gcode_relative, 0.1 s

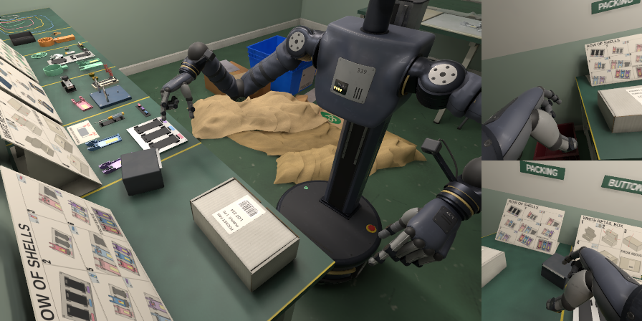R 560 -331 172, 33 43 -84, 94 -19 27, 53, tips 15 0 125, 15 93 126, 7 43 74, -10 40 66, -21 39 60. L 558 331 173, 33 -43 -84, -95 -18 -27, 53, tips 15 0 125, 15 -93 125, 6 -44 75, -10 -41 66, -21 -39 60. Base. Camera 962 373 670, -52 -54 -66, -71 70 -2

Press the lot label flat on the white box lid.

M2
